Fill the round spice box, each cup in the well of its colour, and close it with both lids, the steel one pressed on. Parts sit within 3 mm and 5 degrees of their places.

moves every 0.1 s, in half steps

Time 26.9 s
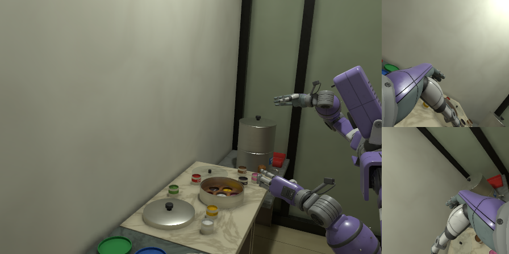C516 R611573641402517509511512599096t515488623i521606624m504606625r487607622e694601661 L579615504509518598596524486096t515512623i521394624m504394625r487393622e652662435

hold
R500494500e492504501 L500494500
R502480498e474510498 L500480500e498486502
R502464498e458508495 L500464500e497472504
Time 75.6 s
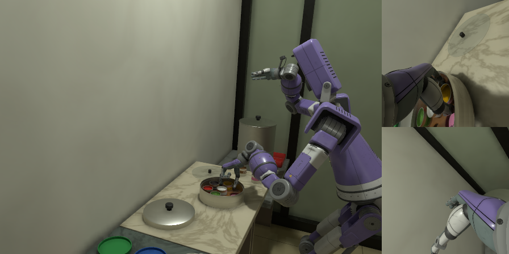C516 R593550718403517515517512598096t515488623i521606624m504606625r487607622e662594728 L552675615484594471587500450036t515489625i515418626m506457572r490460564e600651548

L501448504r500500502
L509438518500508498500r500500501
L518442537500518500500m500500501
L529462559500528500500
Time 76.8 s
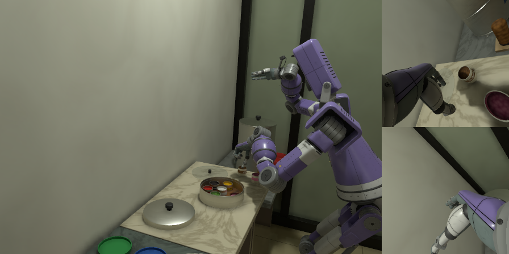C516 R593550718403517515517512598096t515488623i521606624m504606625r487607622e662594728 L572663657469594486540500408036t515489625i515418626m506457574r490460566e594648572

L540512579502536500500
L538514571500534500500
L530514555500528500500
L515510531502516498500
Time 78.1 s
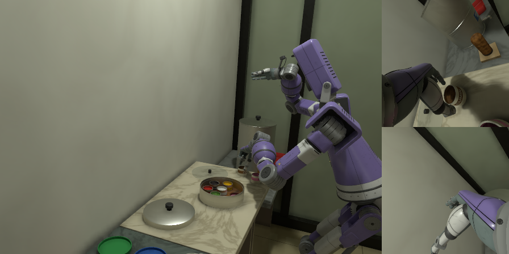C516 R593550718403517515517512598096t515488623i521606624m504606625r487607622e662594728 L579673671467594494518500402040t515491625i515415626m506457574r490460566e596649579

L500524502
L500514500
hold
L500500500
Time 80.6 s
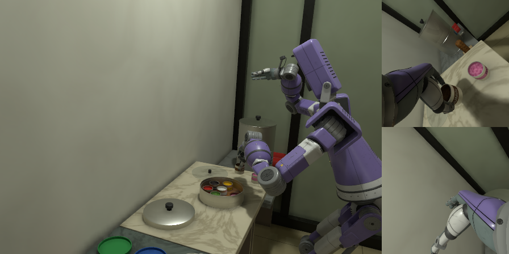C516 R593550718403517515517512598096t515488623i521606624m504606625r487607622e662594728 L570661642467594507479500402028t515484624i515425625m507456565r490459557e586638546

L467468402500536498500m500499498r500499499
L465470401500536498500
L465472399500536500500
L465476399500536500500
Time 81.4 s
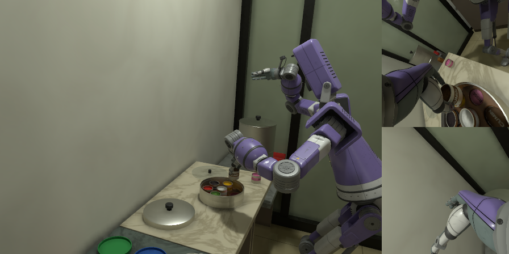C516 R593550718403517515517512598096t515488623i521606624m504606625r487607622e662594728 L556652601475594523434500425029t515484624i515425625m507455563r490458556e591618516

L468514408500532500500
L476532432498528500500
L488542462498522500500
L495532483498512500500
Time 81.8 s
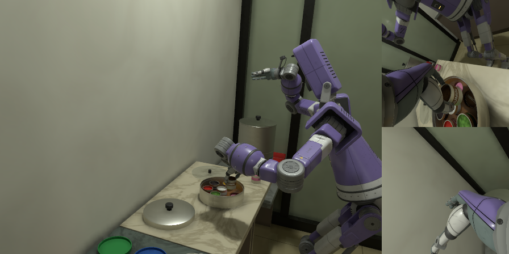C516 R593550718403517515517512598096t515488623i521606624m504606625r487607622e662594728 L552656587479594527421500439029t515484624i515425625m507455563r490458556e593617513

L499512494498504500500
hold
L500498500
L500502502
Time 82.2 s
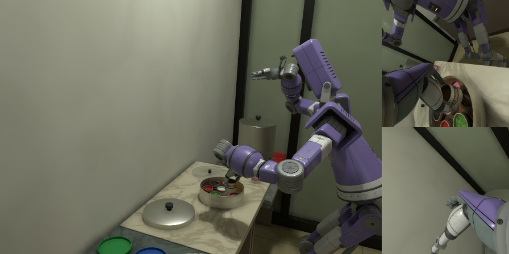C516 R593550718403517515517512598096t515488623i521606624m504606625r487607622e662594728 L552659586481594527419500442029t515484624i515425625m507455563r490458556e592618514

L500518502
L500536502498500500500
L500548500
L500550500
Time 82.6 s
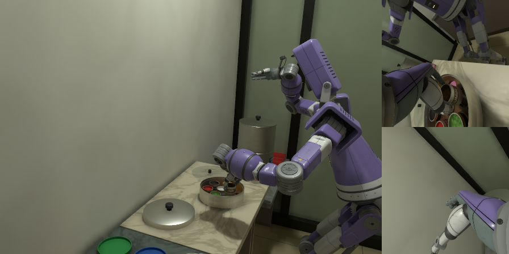C516 R593550718403517515517512598096t515488623i521606624m504606625r487607622e662594728 L551665586481594527419500442029t515484624i515425625m507455563r490458556e593620515

L500546500
L500540500
L500530500
L500524500
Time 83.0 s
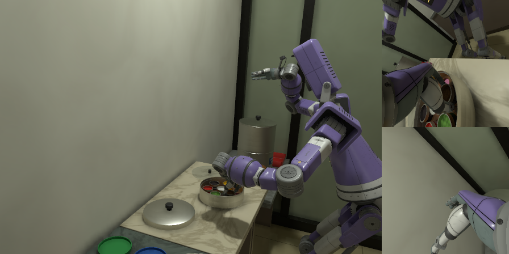C516 R593550718403517515517512598096t515488623i521606624m504606625r487607622e662594728 L551673586481594527419500442029t515484624i515425625m507455563r490458556e594623516

L500514500e500498498
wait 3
Lt501490499i501509499
Lt499500500i500501500
Lt500501500i500499500
L500502500t500502500i500498500
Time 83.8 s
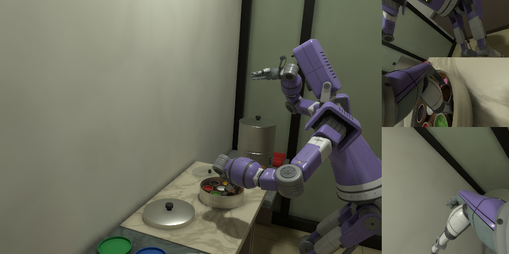C516 R593550718403517515517512598096t515488623i521606624m504606625r487607622e662594728 L551675586481594527419500442031t515486625i515424625m507455563r490458556e594623516

Lt500502500i500498500
Lt500502500i500498500
Lt500503500i500496500m500501504r500501504
Lt500502500m500500506r500501505
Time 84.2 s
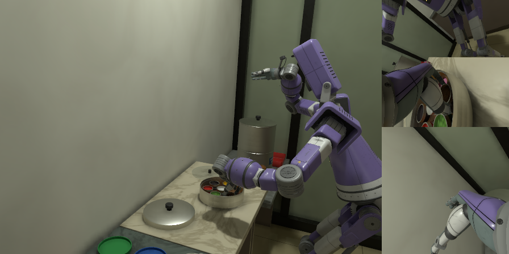C516 R593550718403517515517512598096t515488623i521606624m504606625r487607622e662594728 L551676586481594527419500442034t515488625i515421625m507456564r490458557e594623516

Lt500501500m500500507r500501506
Lm500500506r500501506
L500484500m500501505
L500458500
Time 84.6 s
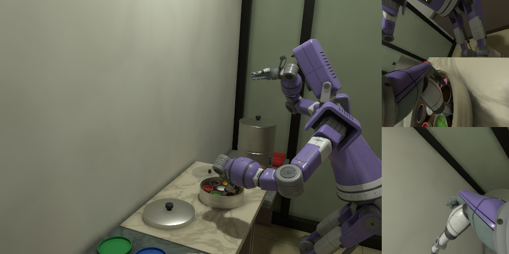C516 R593550718403517515517512598096t515488623i521606624m504606625r487607622e662594728 L552675586481594527419500442036t514489625i515419625m507456572r490460564e594623516

L511444518500498500500m500500502r500500502
L533450548500494500500r500500501
L553466573500490500500
L561478587500488500500
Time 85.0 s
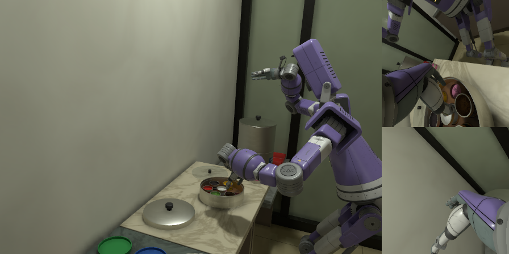C516 R593550718403517515517512598096t515488623i521606624m504606625r487607622e662594728 L558664595479594525421499439036t515489625i515419625m506456574r490460566e593622516

L563486591500490498500
L564490593500490498500
L564492593500490498500
L566494593500488498500
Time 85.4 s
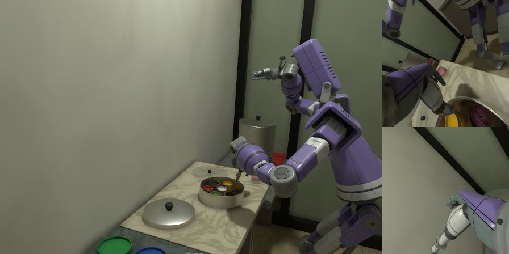C516 R593550718403517515517512598096t515488623i521606624m504606625r487607622e662594728 L569662612478595523425499434036t515489625i515419625m506456574r490460566e590627524

L565496591500488498500e483528560
L565500591500490498500
L565504591500490498500
L563508589500490500500
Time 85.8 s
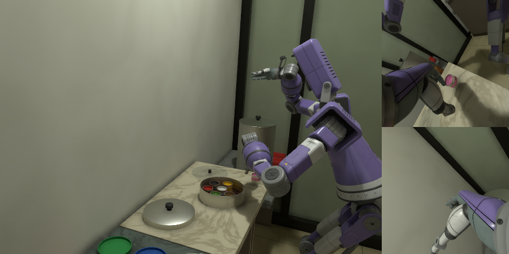C516 R593550718403517515517512598096t515488623i521606624m504606625r487607622e662594728 L585662634478595521432500427036t515489625i515419625m506456574r490460566e587634538

L555512577500490500500
L545520562500492500500
L530520541500494498500
L513512518
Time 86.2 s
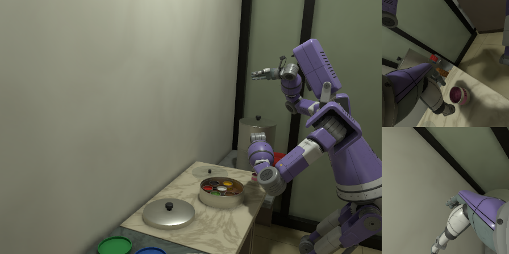C516 R593550718403517515517512598096t515488623i521606624m504606625r487607622e662594728 L594666647476595519436500423036t515489625i515419625m506456574r490460566e587640551

hold
hold
hold
hold
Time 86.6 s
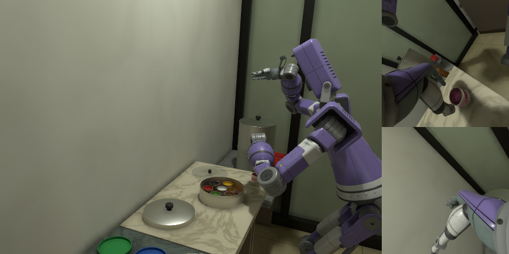C516 R593550718403517515517512598096t515488623i521606624m504606625r487607622e662594728 L594666647477595519436500423036t515489625i515419625m506456574r490460566e588641551

L500514500t500502500i500497500
L500530500
L500538500i500497500
L498538500
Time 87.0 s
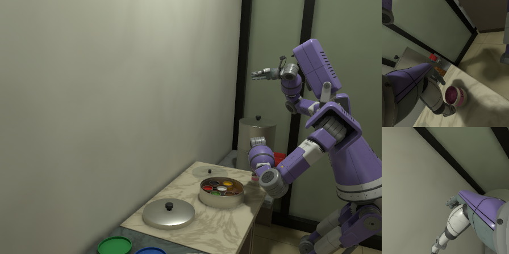C516 R593550718403517515517512598096t515488623i521606624m504606625r487607622e662594728 L594672648477595519436500423039t514490625i515416625m506456574r490460566e589642551

L500534500
L500526498
L500514500
hold
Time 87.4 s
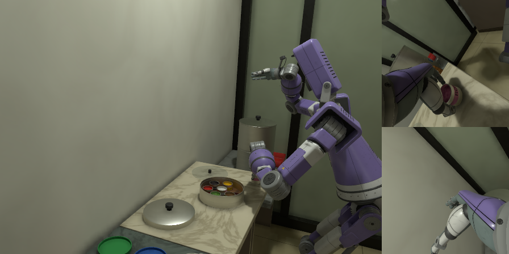C516 R593550718403517515517512598096t515488623i521606624m504606625r487607622e662594728 L594677647477595519436500423040t514491625i515415625m506456574r490460566e591644550

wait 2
Lt500495500i500505500
hold
Li500505500
Lt500497500i500505500
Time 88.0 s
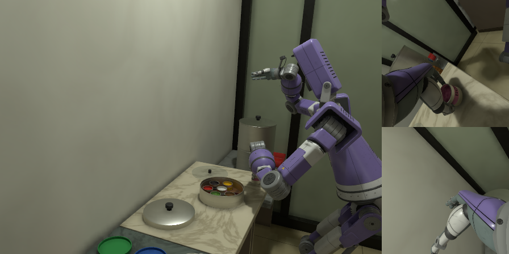C516 R593550718403517515517512598096t515488623i521606624m504606625r487607622e662594728 L594677647477595519436500423033t514486625i515420625m506456574r490460566e591644550

Lt500497500i500505500
Li500505500
Lt501500500i501501500
Lt501494499i501506499m500500499r500500499
Lt501487498i501513498m500500497r500500497
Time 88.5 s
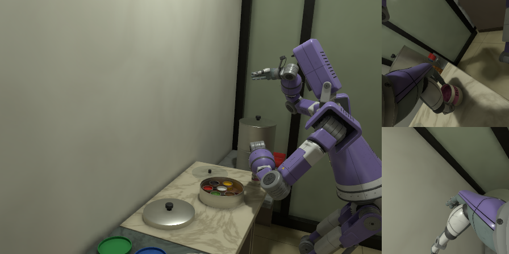C516 R593550718403517515517512598096t515488623i521606624m504606625r487607622e662594728 L594677647477595519436500423030t515485624i515424625m507456573r490460565e591644550

Lt501482497i501517497
L499490496500496502500m500500497r500500497
L493470491500492502500t501482497i502518497m500500497r500500497
L481454477500484500500m500500497
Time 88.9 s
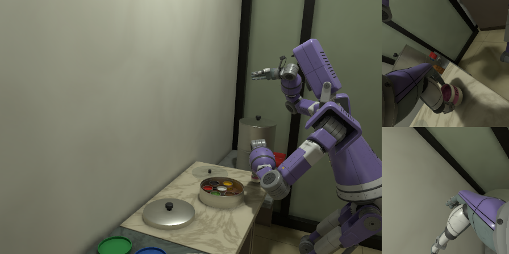C516 R593550718403517515517512598096t515488623i521606624m504606625r487607622e662594728 L593673646475595518439500420028t515484624i514425625m507456569r490460561e591643549

L466446456500478498500m500500497r500500497
L453444438500472500500m500500497r500500497
L449450427500470500500
L443454422500466500500m500500497r500499498
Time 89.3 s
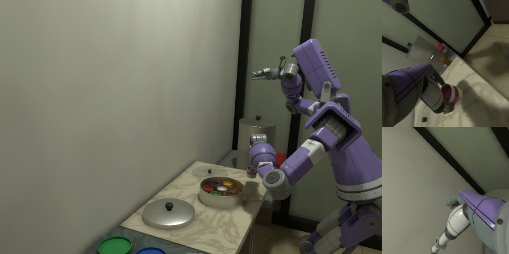C516 R593550718403517515517512598096t515488623i521606624m504606625r487607622e662594728 L584662633472595513457500410028t515484624i514425626m507456566r490460558e589637538

L440460420500466500500
L438466417500466500500
L438472415500468500500t500481497m500499498r500499499
L436480415498468500500
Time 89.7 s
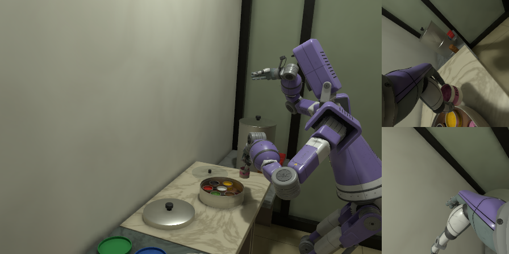C516 R593550718403517515517512598096t515488623i521606624m504606625r487607622e662594728 L571655615470595507480500402028t515484624i514425626m507456563r490458557e592628521

L436490417498468500500
L446508429500470500500t501482497i503518496r499499499
L461526449500476500500
L478528470500484500500
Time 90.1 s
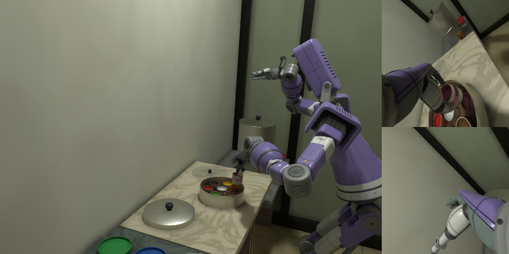C516 R593550718403517515517512598096t515488623i521606624m504606625r487607622e662594728 L561657602470595500499500400028t514484624i516425626m507455563r489457556e598620510

hold
L498504498
L500500500
hold
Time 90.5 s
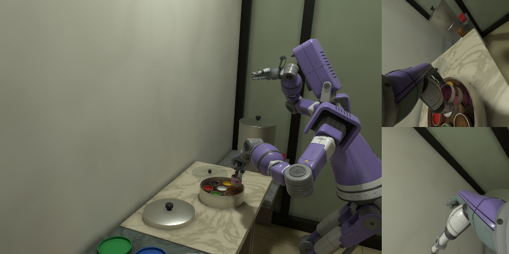C516 R593550718403517515517512598096t515488623i521606624m504606625r487607622e662594728 L560658601470595500501500400028t514484624i516425626m507455563r489457556e599619508

L500510500
L498526500502500500500
L498542502
L500550500
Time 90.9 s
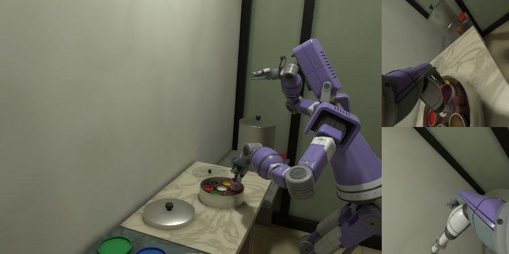C516 R593550718403517515517512598096t515488623i521606624m504606625r487607622e662594728 L560665601470595501501501400028t514484624i516425626m507455563r489457556e600621508

L500550500
L502542500
L500536500
L500528500
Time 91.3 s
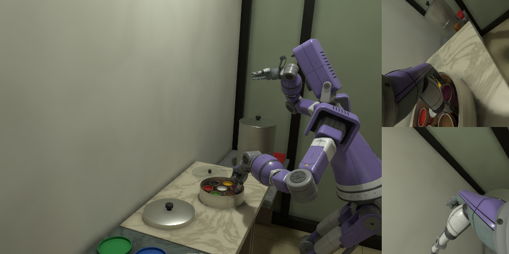C516 R593550718403517515517512598096t515488623i521606624m504606625r487607622e662594728 L560673601470595501501501400028t514484624i516425626m507455563r489457556e602625509

L500520500
L502510500t502482497
hold
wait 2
L500502500t501491499i500509499
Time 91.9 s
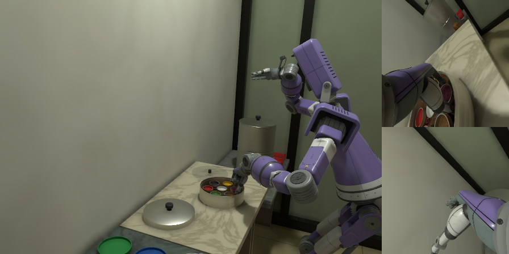C516 R593550718403517515517512598096t515488623i521606624m504606625r487607622e662594728 L560675601470595501501501400029t514484624i515425626m507455563r489457556e603626509

Lt500501500i500501500
Li500499500
Lt500501500i501498500
Lt500501500i500498500
Lt500502500i500498500
Lt501504500i500495500m500501504r500501504
Lt501503500m500502507r501502506
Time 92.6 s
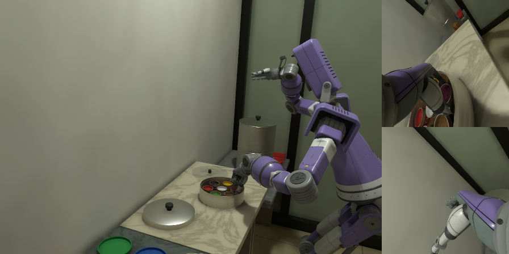C516 R593550718403517515517512598096t515488623i521606624m504606625r487607622e662594728 L560675601470595501501501400034t514487624i515421626m507455563r489457557e603626509

Lt501501500i500497500m500501509r501503507
Lr500501505
L500486500m500499504r500500504
L500462500m500500502r500500503
